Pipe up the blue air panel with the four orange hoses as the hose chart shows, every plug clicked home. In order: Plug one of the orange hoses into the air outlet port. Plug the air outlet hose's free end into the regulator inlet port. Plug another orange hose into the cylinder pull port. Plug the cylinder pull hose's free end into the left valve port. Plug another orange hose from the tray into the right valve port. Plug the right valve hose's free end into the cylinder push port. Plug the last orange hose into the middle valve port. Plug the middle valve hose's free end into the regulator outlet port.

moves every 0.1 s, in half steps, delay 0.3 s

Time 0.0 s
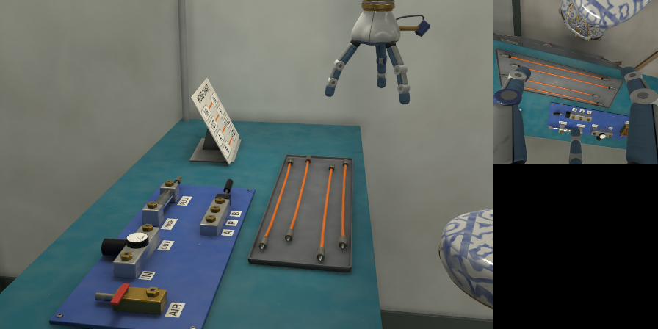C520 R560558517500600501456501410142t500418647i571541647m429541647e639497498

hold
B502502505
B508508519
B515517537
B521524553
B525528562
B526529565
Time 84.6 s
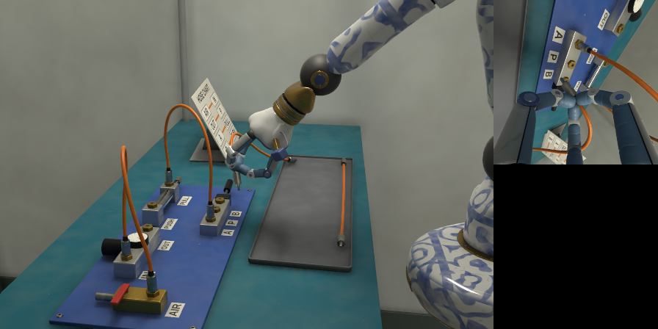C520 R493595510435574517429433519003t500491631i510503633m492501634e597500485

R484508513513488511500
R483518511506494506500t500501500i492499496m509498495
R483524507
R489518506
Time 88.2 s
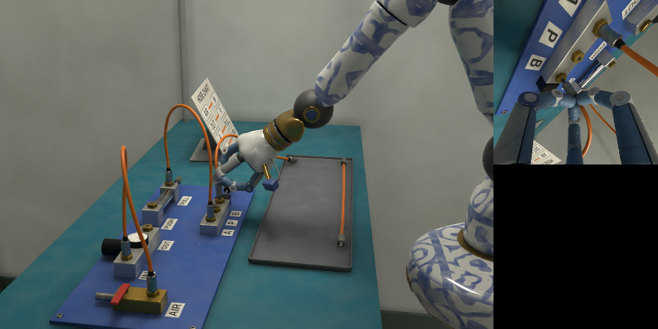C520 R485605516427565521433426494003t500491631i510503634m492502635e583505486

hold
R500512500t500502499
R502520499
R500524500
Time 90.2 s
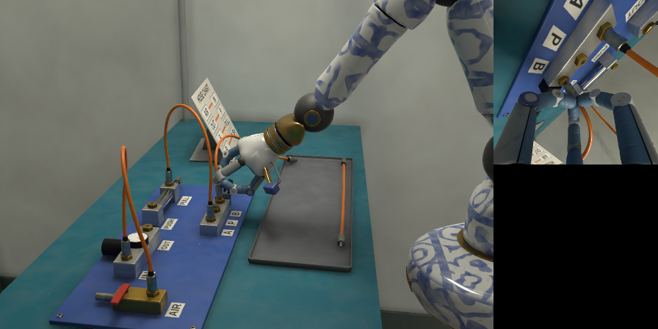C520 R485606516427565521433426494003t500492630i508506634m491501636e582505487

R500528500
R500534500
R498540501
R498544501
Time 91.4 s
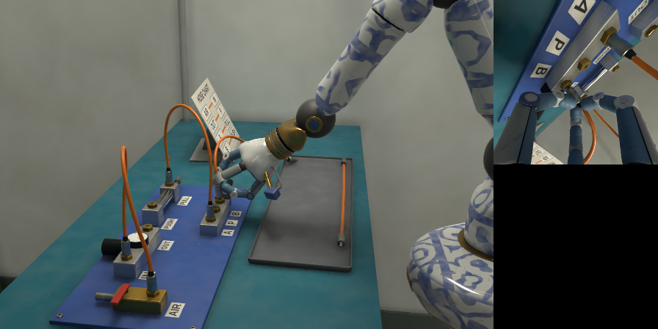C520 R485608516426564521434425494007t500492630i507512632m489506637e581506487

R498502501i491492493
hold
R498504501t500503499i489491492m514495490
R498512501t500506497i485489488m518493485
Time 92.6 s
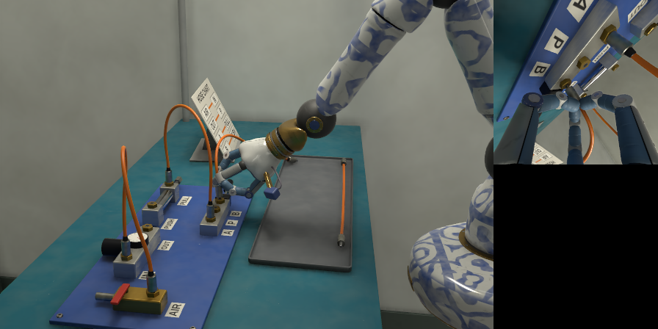C520 R485609516425563521435424494004t500498625i505512630m487506636e579506487

R496524502
R496514502
R496506502
R496500502m523489483
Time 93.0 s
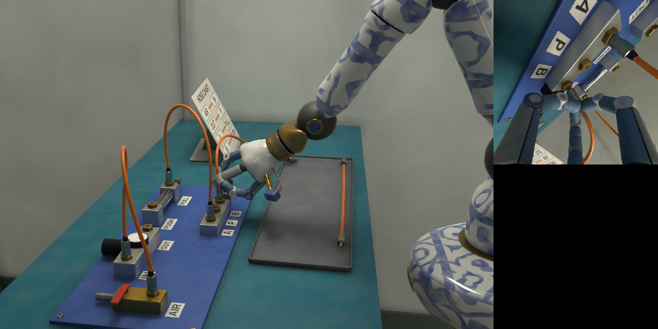C520 R485609516425563521435425494004t500498626i505513630m487506636e580506487

R498496501
R498496501
Rt500503499
hold
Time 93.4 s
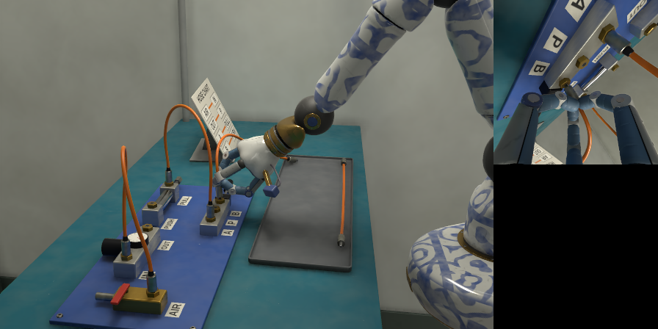C520 R485607516427565521433426494001t500496627i506507632m488501637e582506486

Rt500501501i490492493m518496487
Rt500502500i488491491m519496486
Rt500503499i487490489m521495484
Rt500504498i486490488m522494483
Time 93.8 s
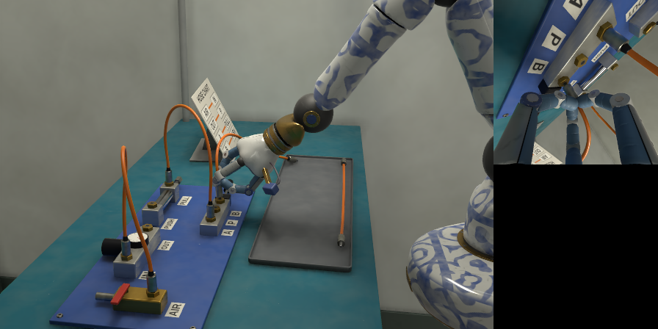C520 R485607516427565521433426494001t500495628i507506633m489500637e582505487

Rm520492483
Rt500499500i492493492m514496487
Rt500493503i502499497m502502493
Rt500488504i508503499m495507496
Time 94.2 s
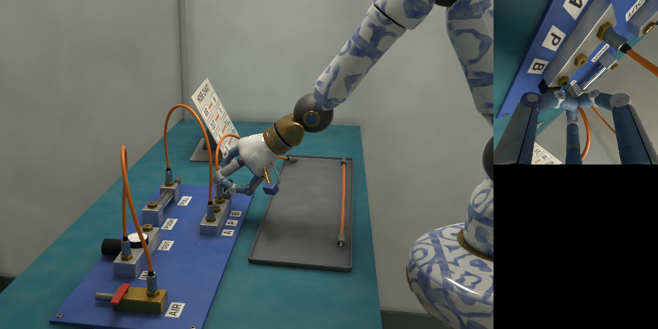C520 R485607516427565521433426494001t500495628i506506633m489499637e582505487

Rt500488505i509504500m494508497
R500502500t500490505i508503502m495508500
Rt500497502i503501501m498505501
Rm500502501
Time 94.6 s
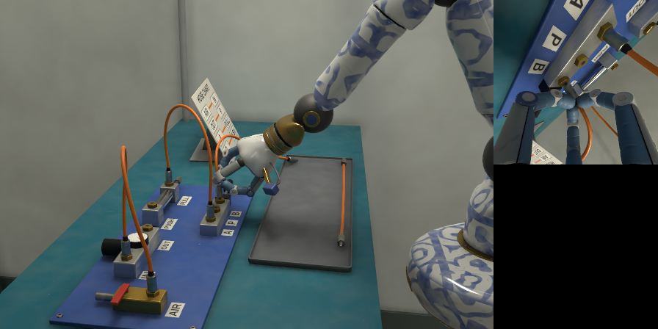C520 R485607516427565521433426494014t500485631i512508631m486504632e582505487

Rt500501499
Rm501500500
R502498499
R504494500
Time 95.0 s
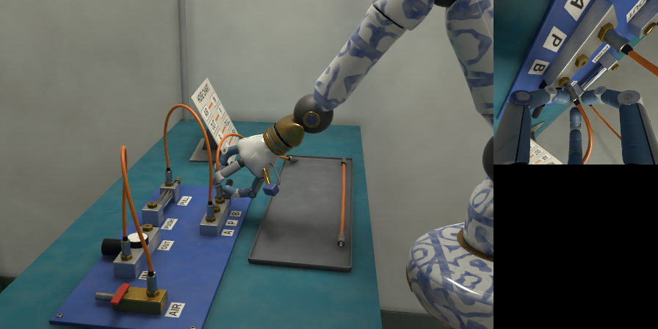C520 R485607516427565521433426494020t500482633i515509632m484509633e582505487

R508490498
hold
R502498499
hold
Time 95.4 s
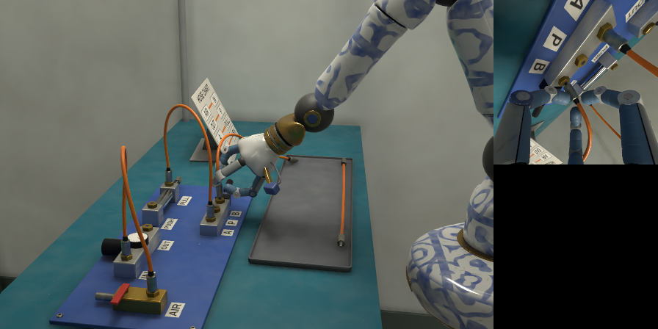C520 R486606516427565521433426494020t500482632i515509632m485509633e583505486

hold
R500500500497504499500
R500502500493508499500
R499502498488510499500
R498502501484514500500
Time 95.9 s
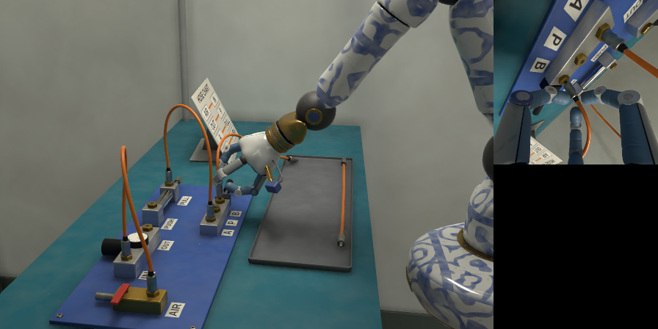C520 R486606516427565521433426495020t500482632i515509632m485509633e584505486

R497502499483514498500
R497504499484514500500
R500504500487512500500
R500502500491508500500
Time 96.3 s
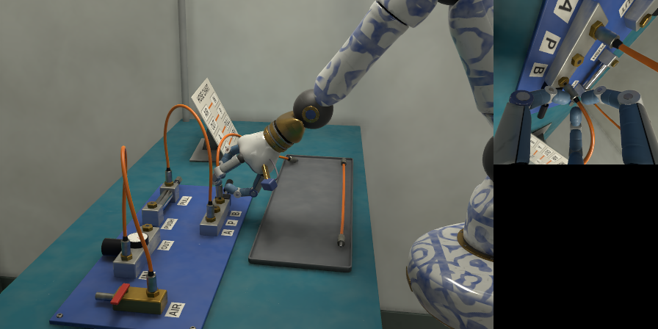C520 R486606516430568521432427510020t500482632i515509632m485509633e583505487

hold
hold
Rt500502500i498499500m502499500
Rt500505500i496498500m504497500
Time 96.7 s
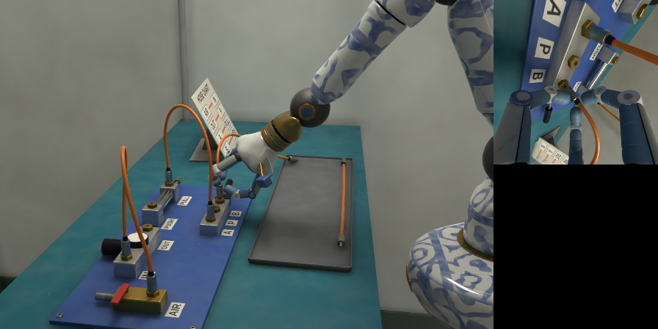C520 R486607516431569520433428519020t500482632i515509632m485509633e583505487

Ri496498500m504497500
Rt500504500i496498500m504497500
Rt500504500i496498500m505498500
Rt500504500i496498500m505498500
Rt500499500i496497500m500500499
Rt500501499i497498498m504498497
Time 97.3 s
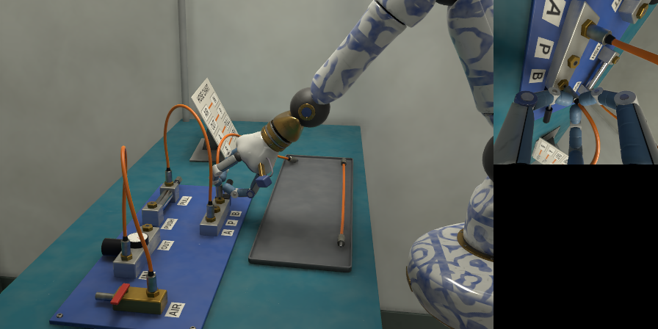C520 R486607516431569520433428519009t500487632i511506633m489506633e583505487

Rt500504498i494497495m507496495
Ri494497495m509496495
Rt500504498
hold
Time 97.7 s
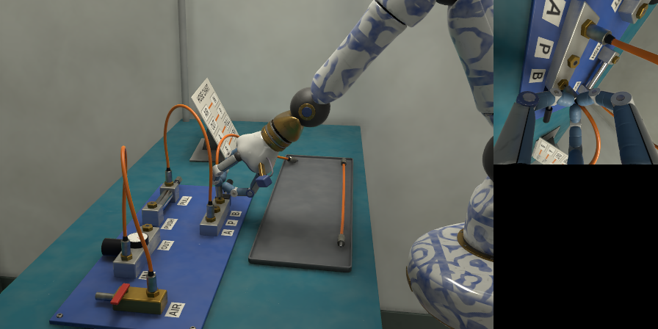C520 R486607516431569520433428519007t500489632i509505634m489505634e583505487

hold
hold
hold
hold
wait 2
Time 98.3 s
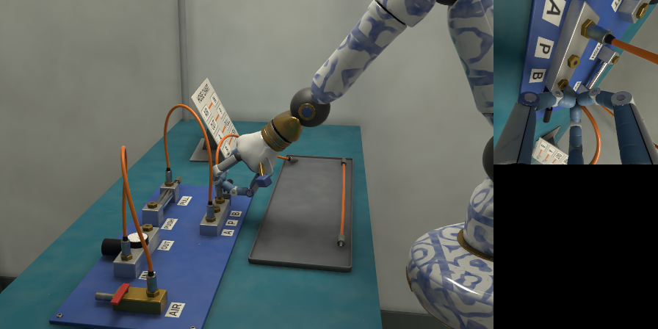C520 R486607516431569520433428519005t500491631i510505634m490506634e583505487

R500508500t500505497i489495492m512494491
R500516500t500508495i486493488m515492487
R500524500499500498500i485492487m517491486
R502528499t500505497
R500534500
R500534500i484492489
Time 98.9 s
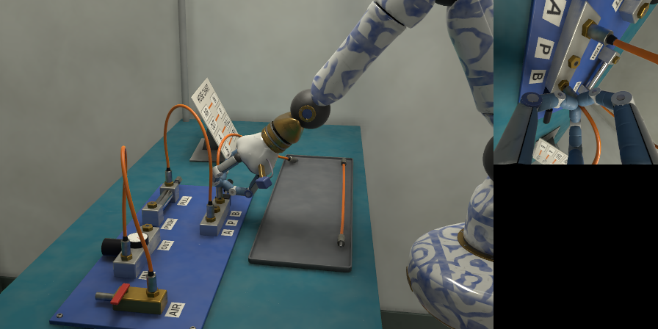C520 R486608516430569520434427518002t500496628i510505632m490505633e582505488

R498534501m516490488
Rt500502499
Rt500499501i487492492m513491492
Rt500497503i490494496m509493496
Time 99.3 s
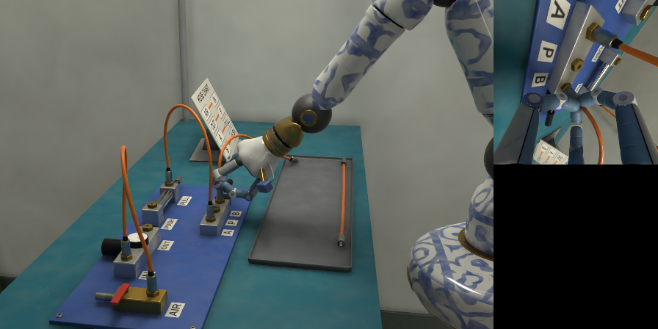C520 R486609515430568520434427518003t500498627i511507632m490507632e581506488

Rt500495504i493495498m507494498
R496528502
R495520503
R495508503
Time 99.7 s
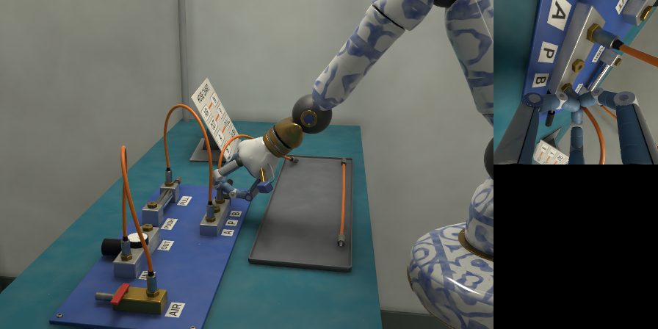C520 R486609515430568520434427518004t500497627i511508632m490508632e581506488

R495500503
R496494502
R496494502t500500501i492496496m507495496
Rt500501500i491497495m507496495
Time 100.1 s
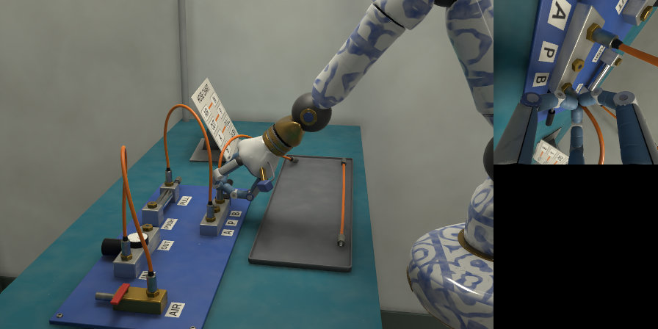C520 R486608516431569520433428519004t500494629i511506633m491506633e582505488

Ri490497494m508496494
Rt500503499i489497493m509496493
Ri489496492m510496492
hold
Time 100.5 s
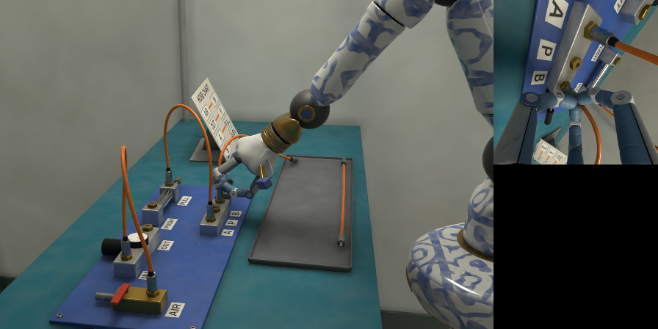C520 R486608516431570520433428519003t500493630i511503634m491504634e583505488

Rt500500499i492498494m507498494
Rt500493501i500503497m499502497
Rt500488503i506506499m493506499
Rt500487504i507507500m491507500
Rt500489503i507506501
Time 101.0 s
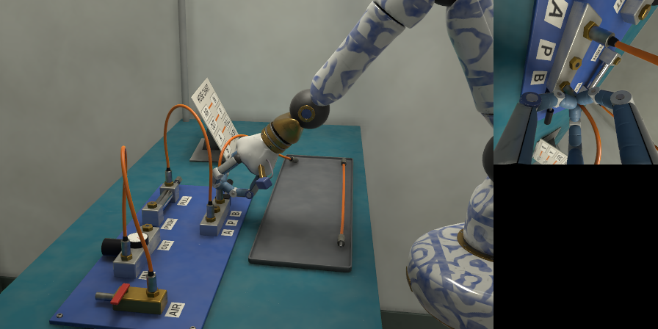C520 R486608516431570520433428519003t500493629i511503633m491504633e582505488

Rt500496501i503502501m496502501
Rt500501500
Rt500502500
hold
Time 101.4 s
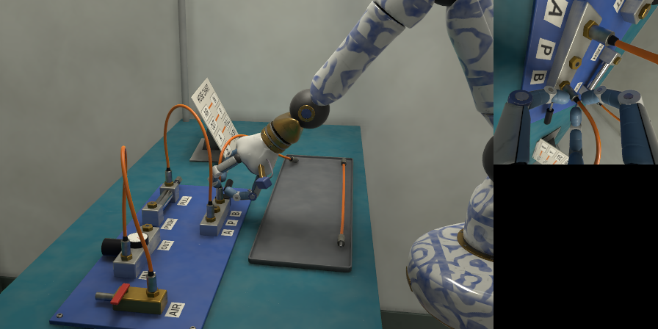C520 R486608516431569520433428519025t500479633i517510633m483510632e582505488

hold
R505494497
R513488495
R522482495
R527480495
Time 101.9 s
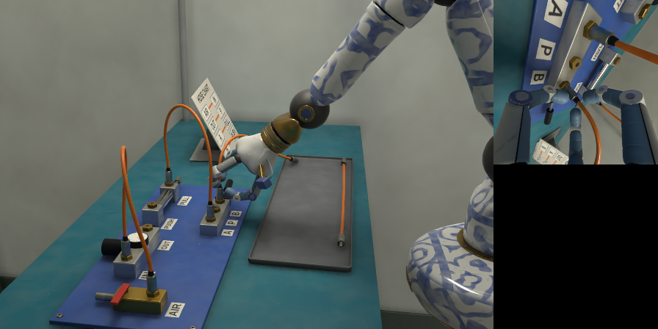C520 R486607516431569520433428519024t500480633i518510633m482510633e583505488

R533476498501498497500
R540472503502494495500
R539474513503488489500
R532480522507484483500
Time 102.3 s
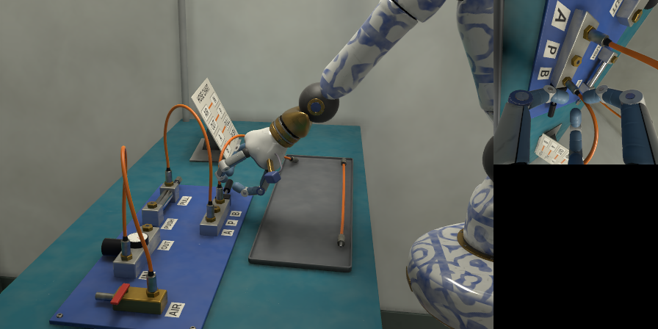C520 R491603515431570520433428518024t500480633i518510633m482510633e590502486

R528482531510480476500
R530482536511476474500e529498530
R535480540511474474500e524498519
R534482538509474475500
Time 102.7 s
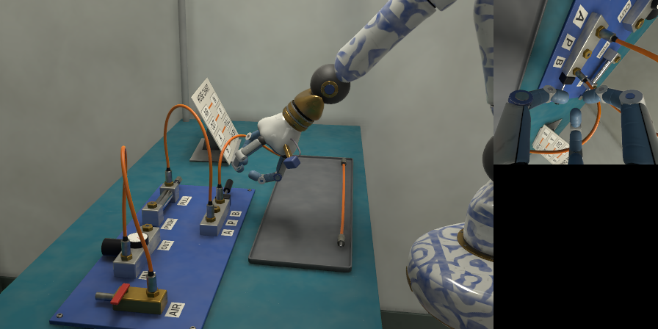C520 R499599519438577517423436507024t500480633i518510633m482510633e599500492

R532484539511476474500
R531484540510476472500
R528486540510476472500
R526486540511474474500
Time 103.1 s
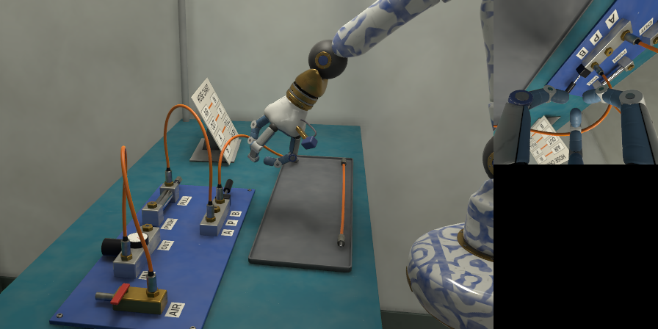C520 R507595527451586513413452487024t500480633i518510633m482510633e603499495

R527488547513474473500
R528488553513476473500
R525490555511476474500
R520492555511476474500
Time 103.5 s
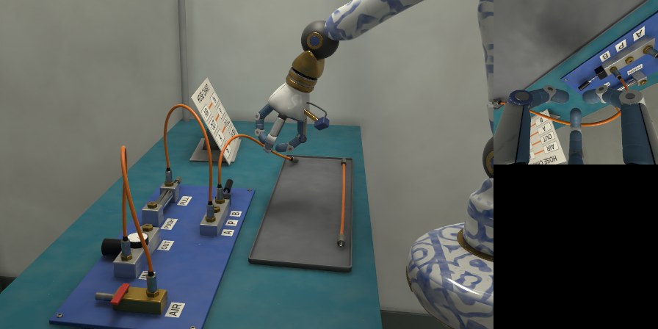C520 R514592536467593512410472467024t500480633i518510633m482510633e602500499

R515498558513476473500
R510500561513476473500
R506502558513476473500
R504504554511476474500
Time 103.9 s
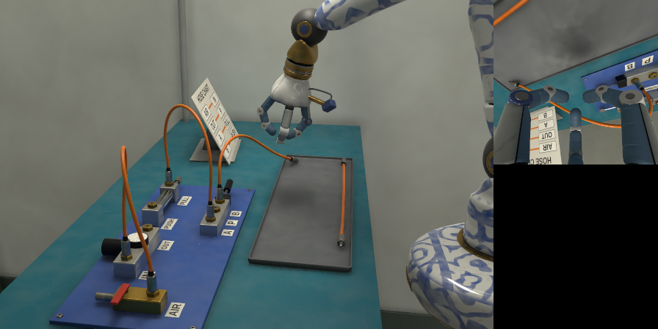C520 R519591548483597515414493450024t500480633i518510633m482510633e598503505

R502506551511474474500
R502508551513474473500
R500508552513476473500
R499510553514476475500
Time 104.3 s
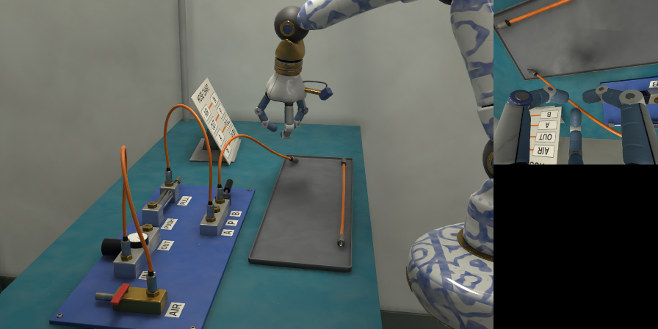C520 R520592560499598521425513435024t500480633i518510633m482510633e591508513

R499512553512476476500
R500512552512476476500
R500520547511478478500
R504532541509484484500e479528525
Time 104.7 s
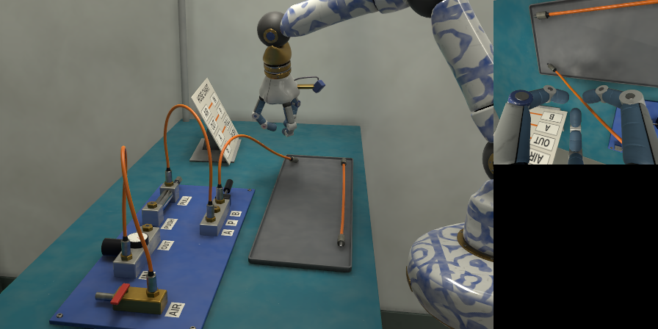C520 R521593571513594531442532425024t500480633i518510633m482510633e584514519

R505538531506492490500
R506536520
R505524509
R502512504
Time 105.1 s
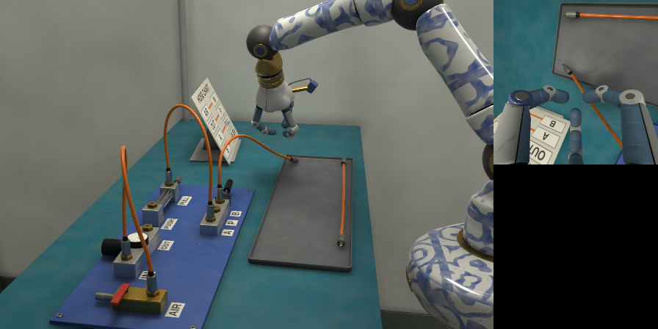C520 R522599581521590538456543421024t500480633i518510633m482510633e579520524

hold
hold
R502500499
R506510508500502500500
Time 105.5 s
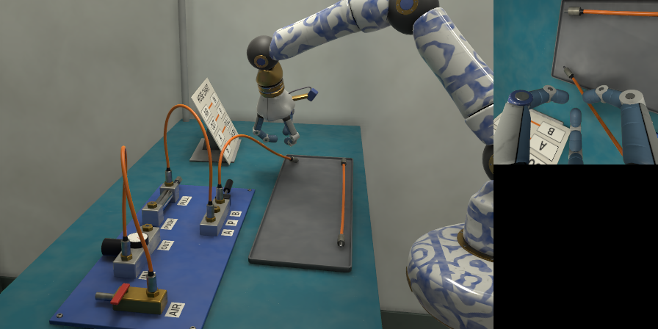C520 R522603582521590538456544421024t500480633i518510633m482510633e578521525

R509520518500504500500
R515534528500508500500
R520542533500512500500
R519544531500510500500
R514538526502508499500
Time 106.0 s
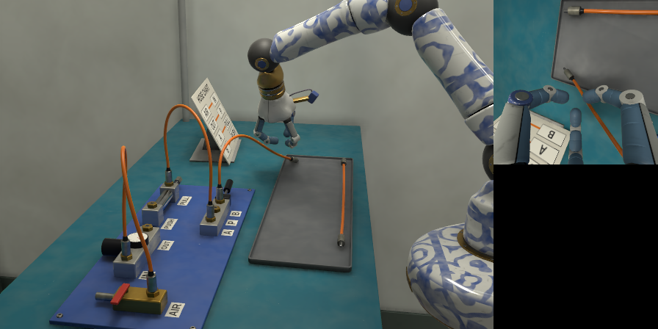C520 R524606584522590538455544422024t500480633i518510633m482510633e578523527

R510530519
R507524512501502502500
R506522506
R505520504
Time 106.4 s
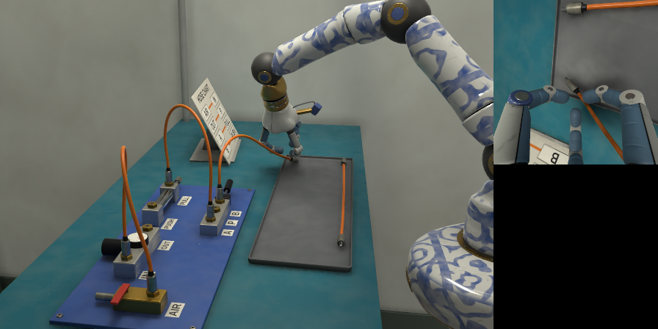C520 R527615591525590536450544426024t500480633i518510633m482510633e576527531

R502512504
hold
hold
hold
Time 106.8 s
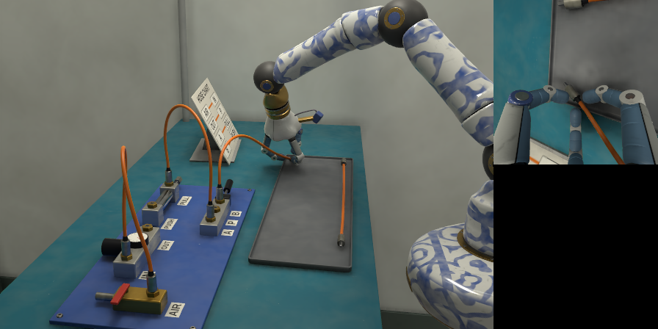C520 R528619592525590536449544426024t500480633i518510633m482510633e576528532

Rt500505500i495497500m505498500
hold
Rt500505500i495497500m505497500
Rt500504500i495497500m505497500
Rt500504500i495497500m505497500
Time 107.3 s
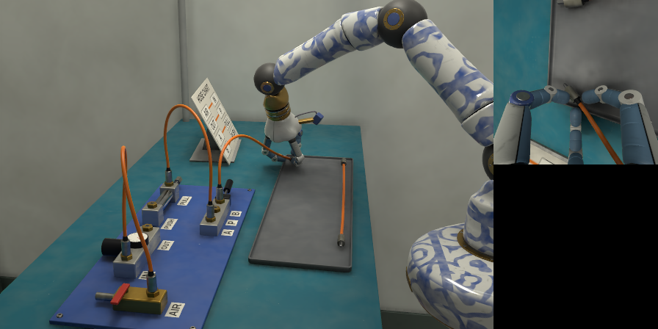C520 R528619592525590536449544426017t500484633i514508633m485509633e576528532

Rt500499500i495497500m505497500
Rt500500499i498499498m501499499
Rt500503498i495498496m504498496
Rt500506497i493497494m507497494
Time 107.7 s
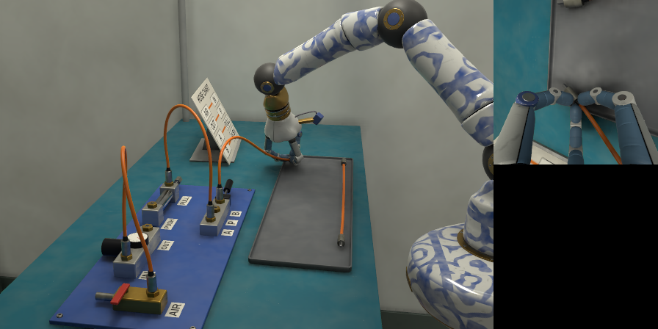C520 R528619592525590537449544426008t500488633i510505634m490506634e576528532

Ri492496495m508496495
Rt500505498
hold
hold
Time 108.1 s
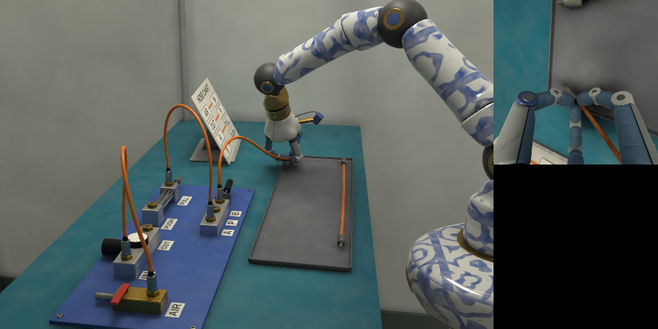C520 R528619592525590537449544426006t500489631i510505633m490505633e576528532

Rt500502500i493497495m507497495
Rt500501500i492498495m507498495
hold
Rm508497495
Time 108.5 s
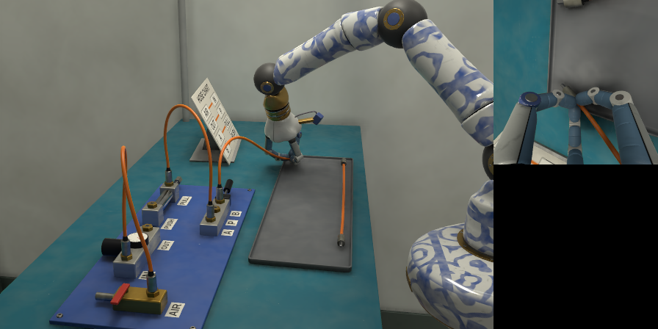C520 R528619592525590537449544426003t500493630i509503633m490504633e576528532

hold
R500494500
R500484500t500502500
R500476500
R500470500i491497494
R500464500
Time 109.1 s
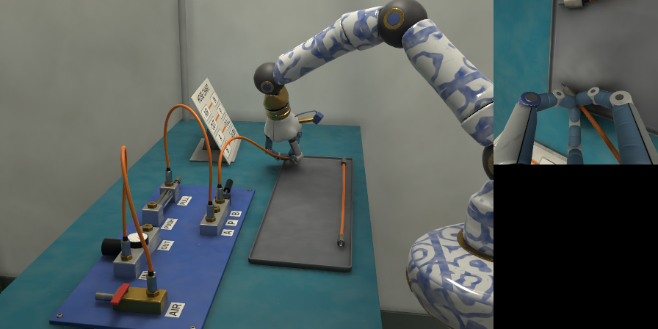C520 R528618592525590536449544426003t500493630i509503633m490504633e576528531

R500458500
R500458500
R500466500
R500478500
